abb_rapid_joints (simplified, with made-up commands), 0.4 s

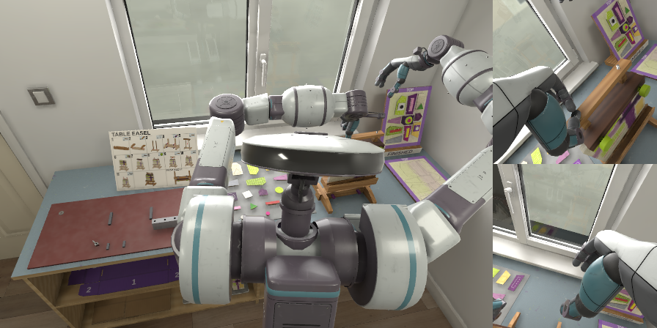R joints 142 58 -110 67 120 -63 3, 848 -463 535, -5 33 -94, 99 16 0, 76, tips 21 10 153, 30 106 155, 6 106 154. L joints 118 1 -88 88 58 -82 80, 712 -305 376, 2 -5 -100, -99 17 -3, 4, tips 24 -40 133, 27 -74 135, 9 -54 86. Torso joints 479. Base. Camera -313 112 1112, 75 0 -67, 2 -100 2
T_ROB_R: MoveAbsJ [142.0,57.8,-109.9,67.2,120.4,-63.2,2.7], v10, fine, tool0;
T_ROB_R: g_MoveTo 76.1;
T_ROB_R: Set_thumb [21.1,9.7,153.4];
T_ROB_R: Set_index [30.2,106.4,155.1];
T_ROB_R: Set_middle [5.7,105.9,154.4];
T_ROB_L: MoveAbsJ [118.5,1.0,-87.8,87.8,57.7,-82.2,80.1], v10, fine, tool0;
T_ROB_L: g_MoveTo 3.8;
T_ROB_L: Set_thumb [24.1,-39.8,132.9];
T_ROB_L: Set_index [26.7,-73.8,135.0];
T_ROB_L: Set_middle [8.9,-54.3,85.9];
Set_torso [478.8];
Set_base [0.0,0.0,0.0];

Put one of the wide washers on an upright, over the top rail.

T_ROB_R: g_MoveTo 76.0;
T_ROB_R: Set_thumb [20.9,10.0,153.4];
T_ROB_R: Set_index [30.1,106.6,155.0];
T_ROB_R: Set_middle [5.8,106.1,154.5];
T_ROB_L: MoveAbsJ [117.9,1.2,-87.7,87.8,57.6,-81.3,79.8], v20, fine, tool0;
T_ROB_L: g_MoveTo 4.1;
T_ROB_L: Set_thumb [24.1,-38.7,133.0];
T_ROB_L: Set_index [26.7,-74.7,135.0];
T_ROB_L: Set_middle [8.9,-54.3,85.8];
Set_base [0.0,-0.2,0.0];
